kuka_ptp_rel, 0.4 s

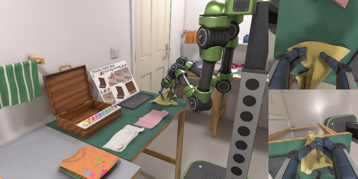R joints -8 -7 129 -7 -82 -171, 450 -184 75, 0 0 -100, -100 5 0, 0, tips 0 3 141, 12 12 145, -12 13 145. L joints -44 2 114 -33 -92 -130, 421 -21 47, 0 0 -100, 97 26 0, 33, tips 0 26 146, 12 -25 147, -12 -25 147. Torso joints 585. Base. Camera -170 1306 640, 52 -78 -34, -84 -55 -2

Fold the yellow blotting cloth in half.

L: PTP_REL {A1 1.58, A2 -0.29, A3 -1.92, A4 2.25, A5 4.71, A6 -3.11}
L: GRIP(33.9)
